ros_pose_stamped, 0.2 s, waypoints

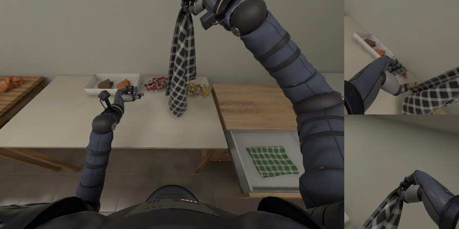R 654 -48 1385, 72 47 -51, 42 28 86, 0, tips 16 47 121, 20 59 126, 4 55 124, -13 52 122, -28 54 109. L 553 165 1100, 66 -71 -24, -73 -68 0, 39, tips 15 -20 124, 21 -74 125, 4 -74 125, -13 -74 122, -28 -76 109. Base. Head 0 52. Camera 125 0 1469, 62 0 -79, 0 -100 0
right_pose: {position: {x: 0.6539, y: -0.0482, z: 1.3854}, orientation: {x: 0.413, y: 0.763, z: 0.437, w: 0.237}}
right_gripper: {position: 0.0000}
right_thumb: {thumb_x: 0.0161, thumb_y: 0.0471, thumb_z: 0.1215}
right_index: {index_x: 0.0196, index_y: 0.0592, index_z: 0.1256}
right_middle: {middle_x: 0.0039, middle_y: 0.0546, middle_z: 0.1243}
right_ring: {ring_x: -0.0125, ring_y: 0.0516, ring_z: 0.1216}
right_little: {little_x: -0.0279, little_y: 0.0541, little_z: 0.1093}
left_pose: {position: {x: 0.5534, y: 0.1652, z: 1.1002}, orientation: {x: 0.722, y: -0.316, z: 0.564, w: 0.245}}
left_gripper: {position: 0.0390}
left_thumb: {thumb_x: 0.0147, thumb_y: -0.0198, thumb_z: 0.1242}
left_index: {index_x: 0.0211, index_y: -0.0738, index_z: 0.1249}
left_middle: {middle_x: 0.0036, middle_y: -0.0739, middle_z: 0.1251}
left_ring: {ring_x: -0.0128, ring_y: -0.0745, ring_z: 0.1218}
left_little: {little_x: -0.0275, little_y: -0.0764, little_z: 0.1089}
base: {forward: 0.0000, left: 0.0000, turn_left: 0.000}
head: {pan: -0.001, tilt: 0.907}

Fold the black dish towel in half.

right_pose: {position: {x: 0.6535, y: -0.0492, z: 1.3846}, orientation: {x: 0.413, y: 0.763, z: 0.438, w: 0.237}}
right_thumb: {thumb_x: 0.0205, thumb_y: 0.0755, thumb_z: 0.1042}
right_index: {index_x: 0.0201, index_y: 0.0366, index_z: 0.1161}
right_middle: {middle_x: 0.0045, middle_y: 0.0469, middle_z: 0.1200}
right_ring: {ring_x: -0.0125, ring_y: 0.0525, ring_z: 0.1216}
right_little: {little_x: -0.0280, little_y: 0.0540, little_z: 0.1093}
left_pose: {position: {x: 0.5527, y: 0.1657, z: 1.1008}, orientation: {x: 0.722, y: -0.317, z: 0.564, w: 0.246}}
left_thumb: {thumb_x: 0.0148, thumb_y: -0.0198, thumb_z: 0.1243}
left_index: {index_x: 0.0211, index_y: -0.0734, index_z: 0.1249}
left_ring: {ring_x: -0.0128, ring_y: -0.0742, ring_z: 0.1218}
left_little: {little_x: -0.0274, little_y: -0.0760, little_z: 0.1089}
base: {forward: 0.0000, left: 0.0000, turn_left: -0.001}
head: {pan: -0.001, tilt: 0.909}
